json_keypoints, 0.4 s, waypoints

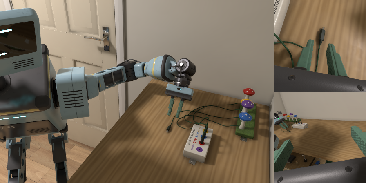R 406 -111 316, 23 97 -7, 97 -22 11, 110. L 182 646 54, 53 -39 -75, -59 -81 0, 25. Base. Camera 921 326 685, -82 18 -55, 21 98 1
{"right": {"points": [377.7, -227.6, 324.1, 342.6, -96.6, 308.5, 468.5, -125.7, 323.0]}, "left": {"points": [118.6, 693.3, 144.2, 168.9, 628.0, 54.0, 195.7, 664.7, 53.8]}, "base": [0.0, 0.0, 0.000]}

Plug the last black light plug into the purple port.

{"right": {"points": [377.6, -227.7, 324.2, 342.5, -96.7, 308.6, 468.4, -125.8, 323.1]}, "left": {"points": [149.4, 669.6, 106.2, 197.1, 603.6, 15.1, 225.1, 639.5, 15.2]}, "base": [0.1, 0.0, 0.000]}
